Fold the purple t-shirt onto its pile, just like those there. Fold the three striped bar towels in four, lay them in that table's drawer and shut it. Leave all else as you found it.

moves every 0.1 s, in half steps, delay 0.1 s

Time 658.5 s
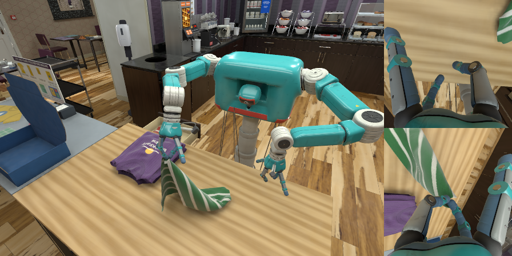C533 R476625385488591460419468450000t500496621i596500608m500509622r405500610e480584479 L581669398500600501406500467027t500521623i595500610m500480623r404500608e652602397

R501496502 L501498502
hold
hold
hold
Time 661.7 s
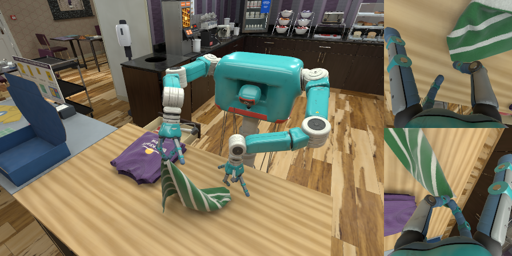C533 R476625385488591460420467450000t500496621i596500608m500509622r405500610e480584479 L540684406500600500417500445029t500522623i595500610m500479623r404500608e609615407

L469532507
L481534504499496503500
L489530502
L494524501
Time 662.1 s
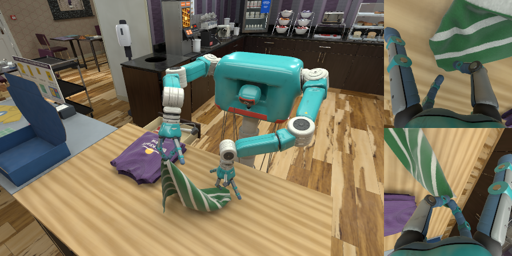C533 R476625385488591460420467450000t500496621i596500608m500509622r405500610e480584479 L534692406500600500419500441029t500522623i595500610m500479623r404500608e603619412

L498512504
hold
hold
hold
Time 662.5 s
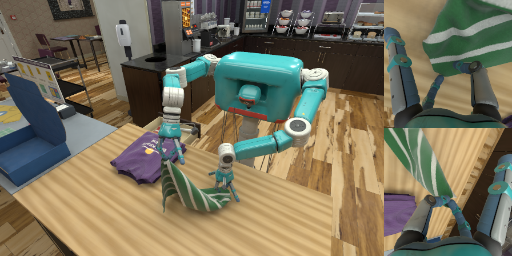C533 R476625385488591460420467450000t500496621i596500608m500509622r405500610e480584479 L533695406499600500419499441029t500522623i595500610m500479623r404500608e602620413

L500502500
L499506498501500497500
L499506498
L497504499
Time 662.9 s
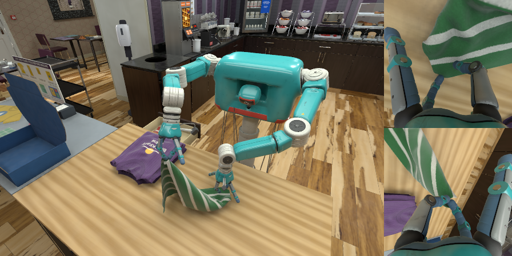C533 R476625385488591460420467450000t500496621i596500608m500509622r405500610e480584479 L533696406501600500419501441029t500522623i595500610m500479623r404500608e601620414

L500502500
hold
hold
hold
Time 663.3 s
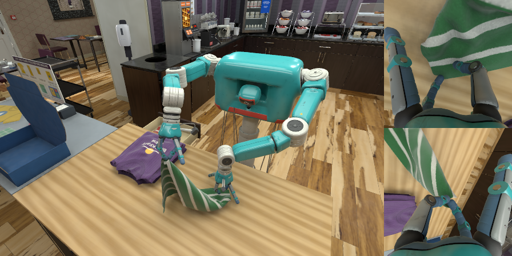C533 R476625385488591460420467450000t500496621i596500608m500509622r405500610e480584479 L533697406501600500419501441029t500522623i595500610m500479623r404500608e600620415

L501498502
L501500502
L501502502
L501502502m500499501
L501504502
hold
L501502502
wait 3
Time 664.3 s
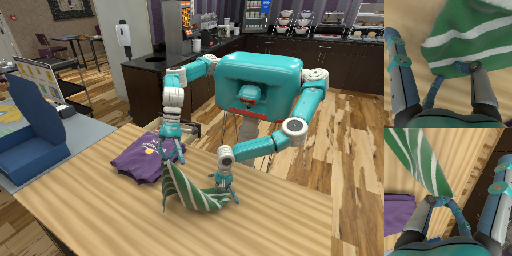C533 R476625385488591460420467450000t500496621i596500608m500509622r405500610e480584479 L532697406501600500419501441029t500521623i595500610m500479623r404500608e600621415

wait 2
Lt500490501m500506501
Lt500489500m500507500
Lt500487498m500507499
Lt500485495m500509498
Lm500509498
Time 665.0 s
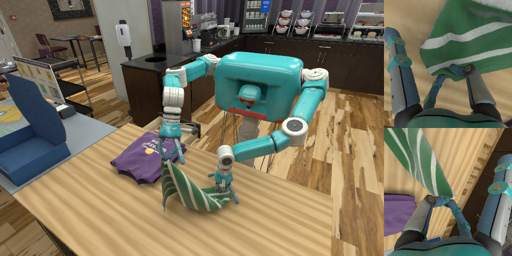C533 R476625385488591460420467450000t500496621i596500608m500509622r405500610e480584479 L532697406501600500419501441009t500509622i595500610m500486622r404500608e600621415

Lm500508498
Lm500509497
Lm500510496
hold
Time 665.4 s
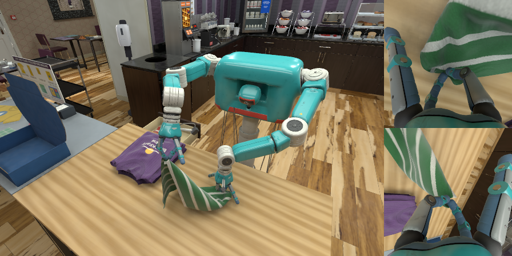C533 R476625385488591460420467450000t500496621i596500608m500509622r405500610e480584479 L532697406501600500419501441000t500504621i595500610m500490622r404500608e600621415

Lm500510495
hold
Lm500510495
hold
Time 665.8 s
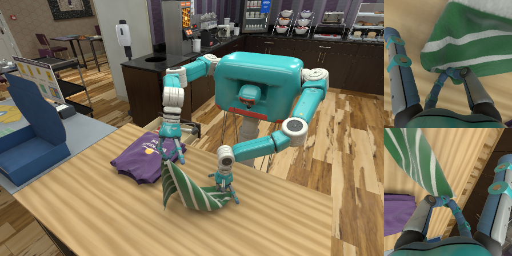C533 R476625385488591460420467450000t500496621i596500608m500509622r405500610e480584479 L532697406501600500419501441000t500504621i595500610m500490622r404500608e600621415

hold
R502496503 L503492501
R502496508 L504478502
R504496511 L505458501
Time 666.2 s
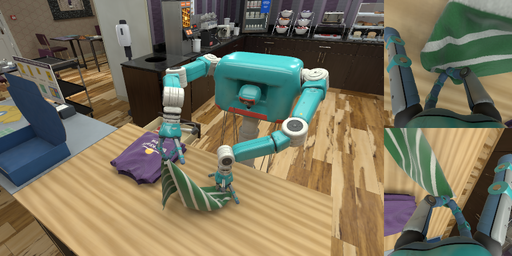C533 R476625385488591460420467450000t500496621i596500608m500509622r405500610e479584479 L533696406501600500419501441000t500504622i595500609m500491622r404500608e601620414

R506496515499502498500 L507444500
R508496518 L511440498498502501500
R507496519501504497500 L514442496497506502500
R507496519503506498500 L518444492497510502500
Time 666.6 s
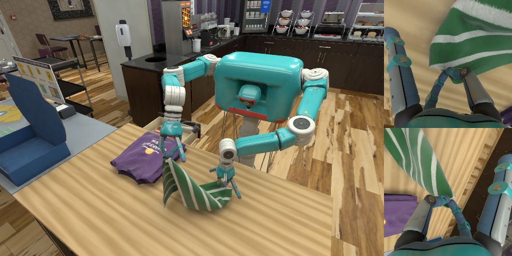C533 R477625388488591460419468451000t500496621i596500608m500509622r405500610e475584482 L534685405500600499418500442000t500504622i595500609m500491622r404500608e605614409

R508494518503506498500 L522444489498512501500
R508494518502506496500 L528446488498514501500
R508494521502506496500 L530446484497514502500
R508494521503506498500 L534448482496514500500
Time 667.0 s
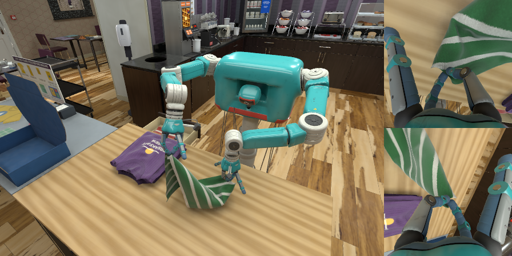C533 R479624392489592462416471455000t500496621i596500608m500509622r405500610e473584484 L539674403498600497413497450000t500504622i595500609m500491622r404500608e613607403

R509494520503506498500 L536450483496514500500
R509496520502508496500 L535452481498514501500
R508496521502508496500 L535452481498512501500
R509496523502506496500e490508506 L535452481496514500500
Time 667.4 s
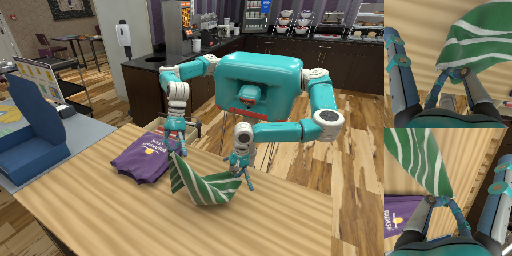C533 R480624396488593465413474459000t500496621i596500608m500509622r405500610e471583486 L547663398497600495409495459000t500504622i595500609m500491622r404500608e621601399

R509496523502506496500 L535454481496514500500
R509498523503508498500 L535454481497516499500
R511496522503508498500 L536454479497516499500
R511496522502508496500 L535456477496516500500
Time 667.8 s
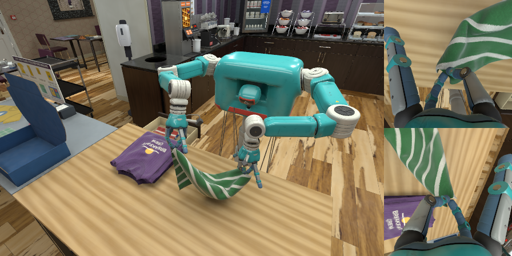C533 R482624401489594468410476463000t500496621i596500608m500509622r405500610e469584488 L554654394496600493405494470000t500504622i595500609m500491622r404500608e630595396

R510496524502508496500 L535458477496516500500
R510498524502508496500 L537456476496516500500
R510496524504508495500 L538456473497516499500
R511496526505508497500 L538458473497518499500
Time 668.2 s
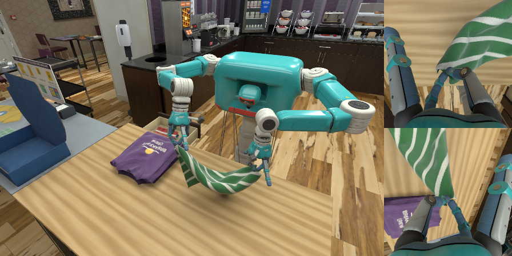C533 R484624406490595470407480468000t500496621i596500608m500509622r405500610e466584490 L562645388495599490402493482000t500504622i595500609m500491622r404500608e638589395

R511496526503508498500 L537460471496516500500
R511498526502508496500 L537460471496516500500
R512496528502508496500 L538462473496516500500
R513498530505510497500 L537462471496516500500
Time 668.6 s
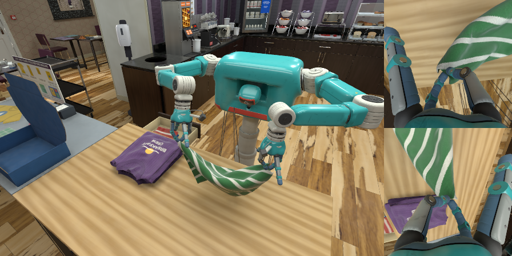C533 R486624411490596473405483473000t500496621i596500608m500509622r405500610e464584492 L570636382494599488400493495000t500504622i595500609m500491622r404500608e646585395

R513500530505512497500 L534462468496516500500
R513502530504512495500 L532466467496516500500
R511502531504512495500 L528470469497514499500
R511502526503510498500 L522474475497510499500
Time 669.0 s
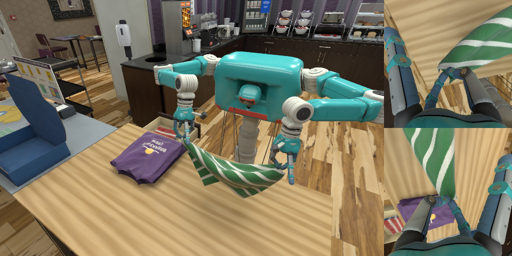C533 R489625418491597477403486481000t500496621i596500608m500509622r405500610e462585494 L577630375492599486401493507000t500504622i595500609m500491622r404500608e653582396

R507502519503508498500 L518480480497508499500
R504502511 L512488488497504499500
R501498506
L501496502
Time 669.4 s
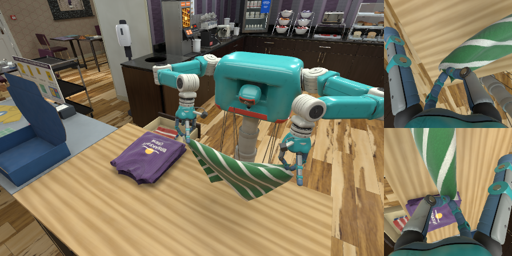C533 R490626421491597480402488486000t500496621i596500608m500509622r405500610e462585495 L580626371492598485401493512000t500504622i595500609m500491622r404500608e654581397

hold
hold
hold
hold
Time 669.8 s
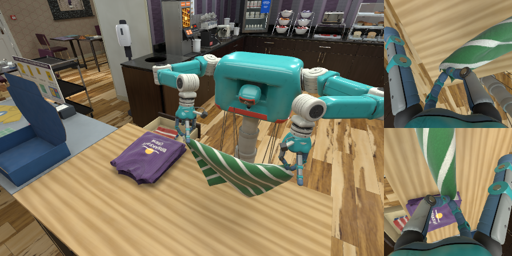C533 R490626421491597480402488486000t500496621i596500608m500509622r405500610e462585495 L580626371492598485401494512000t500504622i595500609m500491622r404500608e654580397

hold
hold
hold
hold
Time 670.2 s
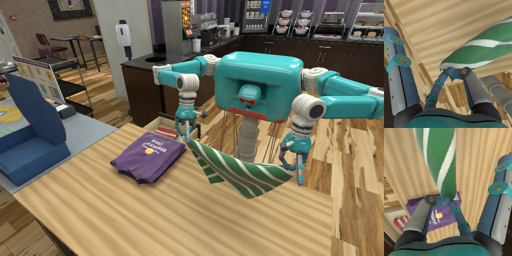C533 R490626421491597480402488486000t500496621i596500608m500509622r405500610e462585495 L580626371492598485401494512000t500504622i595500609m500491622r404500608e654580397

hold
hold
hold
hold
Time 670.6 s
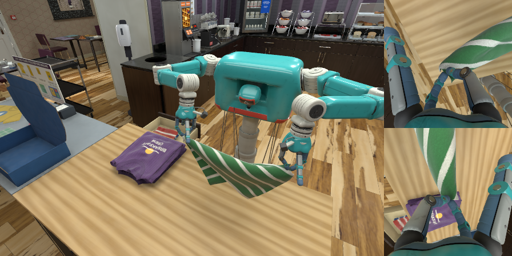C533 R490626421491597480402488486000t500496621i596500608m500509622r405500610e462585495 L580626371492598485401494512000t500504622i595500609m500491622r404500608e654580397

hold
hold
hold
hold
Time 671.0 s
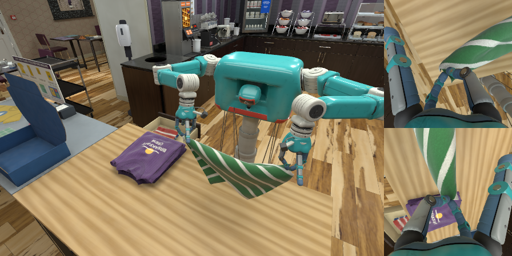C533 R490626421491597480402488486000t500496621i596500608m500509622r405500610e462585495 L580626371492598485401494512000t500504622i595500609m500491622r404500608e654581397

hold
hold
hold
hold
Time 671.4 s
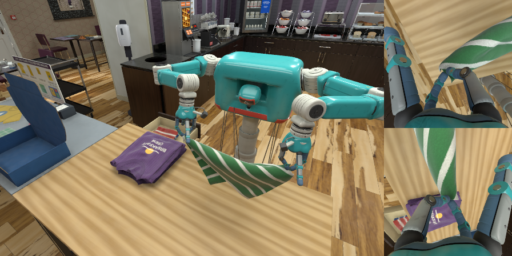C533 R490626421491597480402488486000t500496621i596500608m500509622r405500610e462585495 L580626371492598485401494512000t500504622i595500609m500491622r404500608e654581397

hold
hold
hold
hold
hold
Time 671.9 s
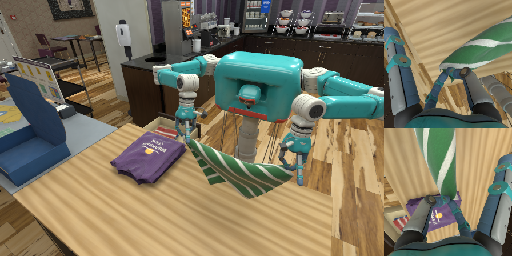C533 R490626421491597480402488486000t500496621i596500608m500509622r405500610e462585495 L580626371492598485401494512000t500504622i595500609m500491622r404500608e654581397

R501500502 L501500502
R502510503 L501510502
R504524502 L501524502
R504536502 L502536503502498499500
R503544505 L504542507
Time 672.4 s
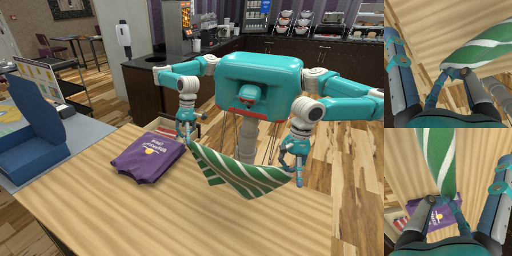C533 R490630421491597480402488485000t500496621i596500608m500509622r405500610e461588495 L580630371492599485401494512000t500504622i595500609m500491622r404500608e654583396

R505544509502500499500 L503544510501498502500
R506542510 L504542511501498502500
R508540514 L508540514503496501500
R511538519502500499500 L510536517502496499500
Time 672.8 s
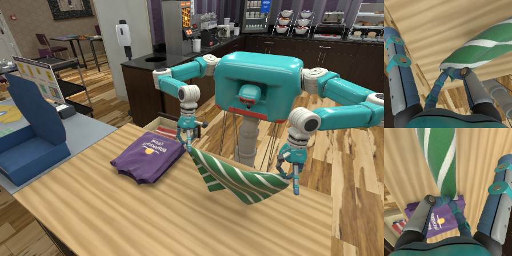C533 R491640422492598480402489485000t500496621i596500608m500509622r405500610e461593496 L581640372492599486401493510000t500504622i595500609m500491622r404500608e656588396

R513536525 L514534524502496499500
R516534530502500499500 L518534531502496499500
R517532532 L519534533503496501500
R517530532503498501500 L518532531503496501500
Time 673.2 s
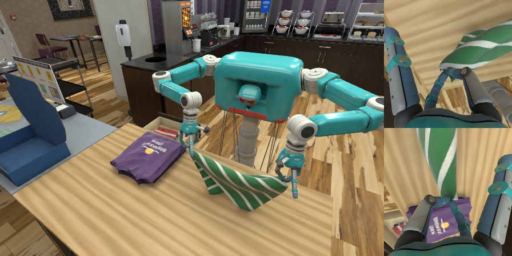C533 R494648428493598482402490485000t500496621i596500608m500509622r405500610e459597499 L584649378493599487400494507000t500504622i595500609m500491622r404500608e659591397

R518528531 L518530531502496499500
R518526531503498498500 L517530532503496498500
R517526532503498498500 L518528534503496498500
R517526532502498499500 L518528534502496499500
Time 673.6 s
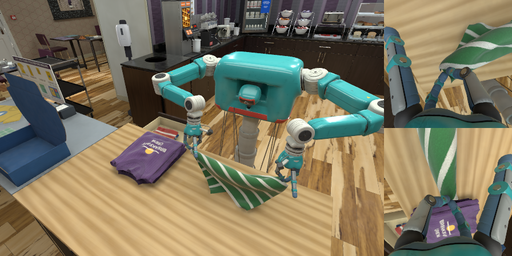C533 R498655435493598484402491483000t500496621i596500608m500509622r405500610e458601501 L588656384494599489400494503000t500504622i595500609m500491622r404500608e663594398

R518526531503498501500 L519528533502496499500
R518524531503496501500 L519530533503496501500
R517524529502496499500 L518530531504496500500
R516524530502498499500 L517530532503496498500
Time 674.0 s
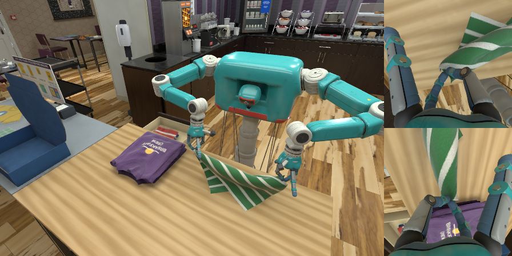C533 R502661441494599485402491481000t500496621i596500608m500509622r405500610e457604504 L591663391494599491400494500000t500504622i595500609m500491622r404500608e666597399

R516522530502498499500 L518530534503496498500
R516522530503498498500 L518532534503496498500
R516522528504498500500 L518532531
R516522528503498501500 L516532530503496498500
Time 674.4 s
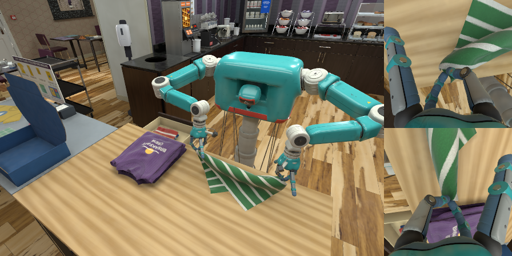C533 R505666447495599487402492480000t500496621i596500608m500509622r405500610e457607505 L595671398496600493400496497000t500504622i595500609m500491622r404500608e668601400

R516522528502498499500 L516532530504496500500
R513520525502498499500 L515532529504496500500
R513518522 L516534528503496498500e502514503
R514518520502498499500 L513536525505496497500
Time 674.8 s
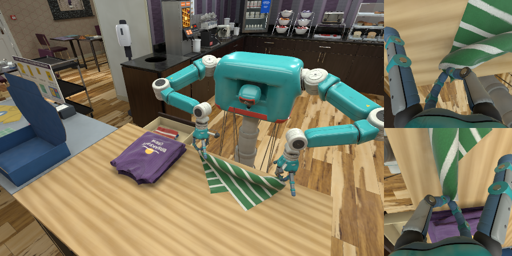C533 R508672453495599489403493478000t500496621i596500608m500509622r405500610e457611507 L599678404497600496400497494000t500504622i595500609m500491622r404500608e669605401

R513516518502498499500 L512534523505494497500
R509514515 L509530520503494498500
R507510512500498500500 L507524517
R505506509 L504516511502498499500
